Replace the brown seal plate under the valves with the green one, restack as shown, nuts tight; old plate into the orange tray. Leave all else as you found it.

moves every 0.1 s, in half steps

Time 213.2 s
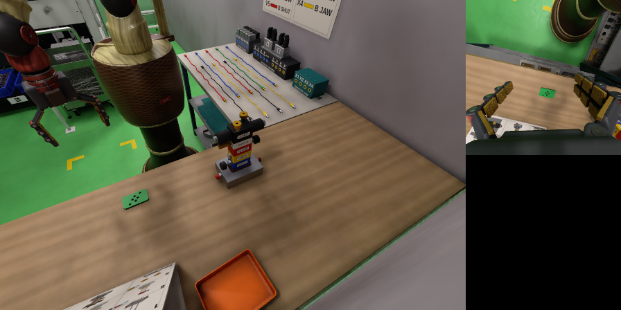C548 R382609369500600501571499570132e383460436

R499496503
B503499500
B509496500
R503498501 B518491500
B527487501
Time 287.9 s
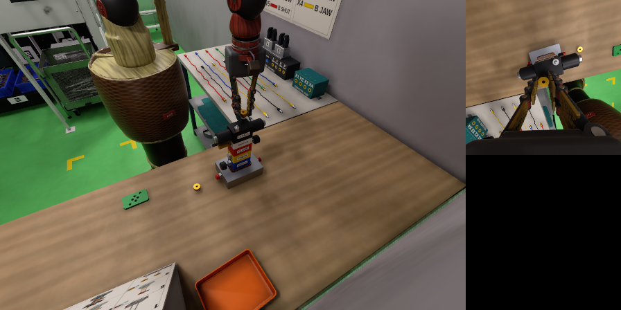C548 R505596381500600500404500472023e440459431

R497498499500494500500
hold
R497496499
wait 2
R496486501
R500472500500502500500
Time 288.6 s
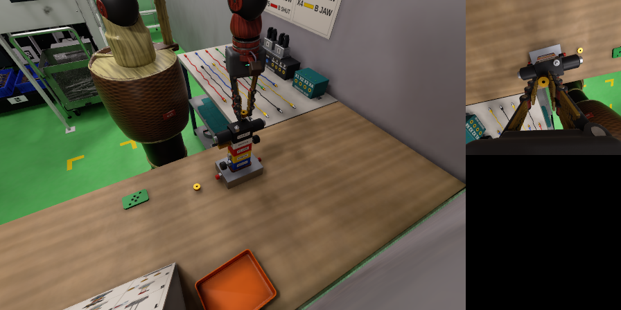C548 R505595381500600500404500471023e440459431

R511460494500510500500
R528460488500518500500
R556480478500526500500
R581504470500532500500
R589536469500536500500
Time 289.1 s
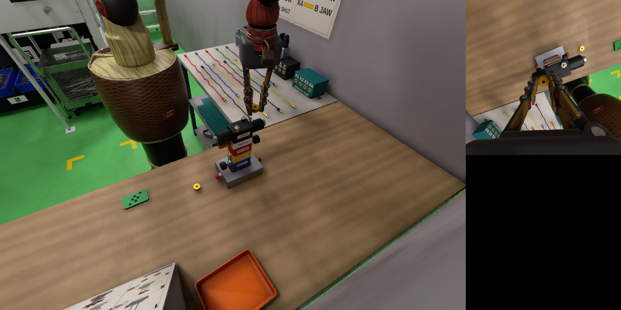C548 R516590377500600500401500488023e446461429

R586558474499538498500
R574576483499540496500
R562584489499540496500
R551592495499540496500
R546596497499538496500
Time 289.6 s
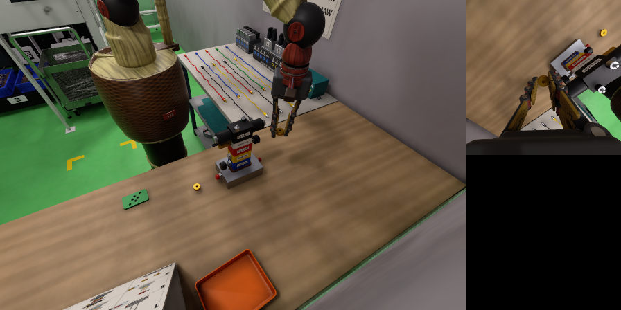C548 R535609373499600500402499521023e463478421

R540602501499538498500
R533606503499540498500
R525608506499540498500
R520608510499540496500
R517606511499538496500
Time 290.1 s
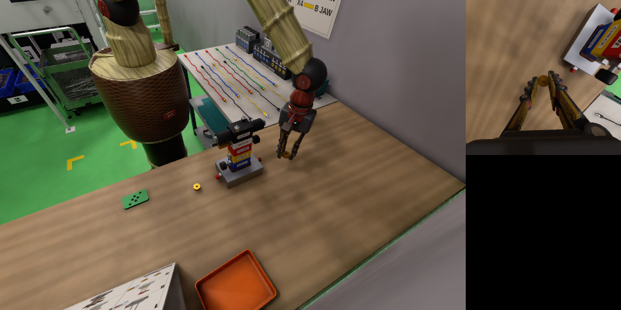C548 R544636374499600500415499553023e476498416

R512604511499538496500
R505588509499532498500
R501570508499524498511
R499544504499514498500
R497526503
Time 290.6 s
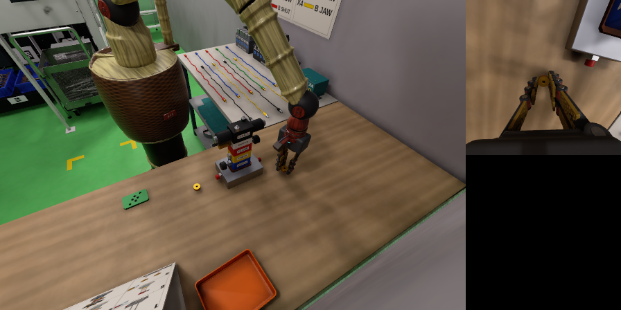C548 R546657376499600500431500572023e482513414

hold
R496500501
hold
hold
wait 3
R497474499
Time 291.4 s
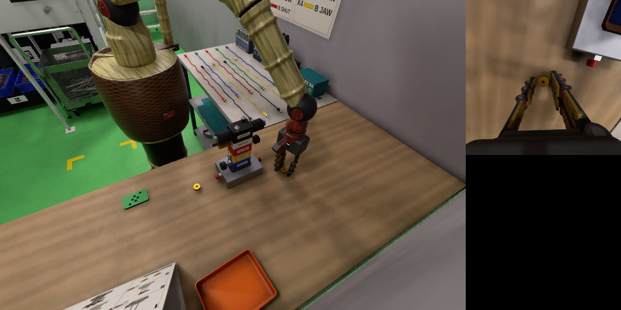C548 R546659376500600500431500572034e482514414

R496448499499502498492
R491414493499514498500
R479400488500528500500
R474388479500538500500
R469388477503540501500
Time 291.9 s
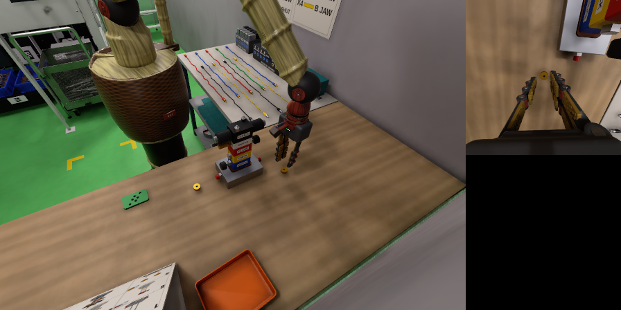C548 R543640374501600499443501582029e476499416

R464390475503540501500
R460392476503538501500
R455392480501538502500
R452392483501540502500
R445396487501540502500
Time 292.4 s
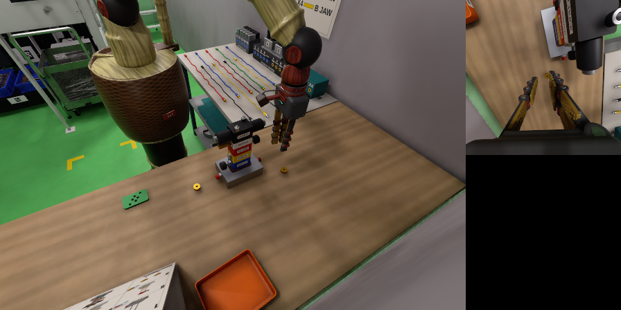C548 R534614368501600500474501596026e463481418

R435400491501540502500
R422412495501540502500
R410428502503540501500
R397454508503538501500
R394476511501536502500
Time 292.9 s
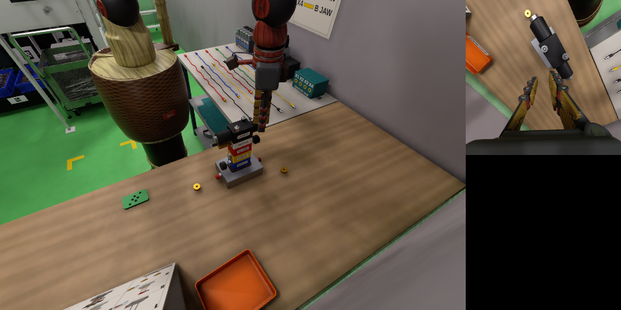C548 R515595368501600500507500600026e447465423

R408494511501530502500
R432502507501524502500
R463502502501514502500
R484502501
hold
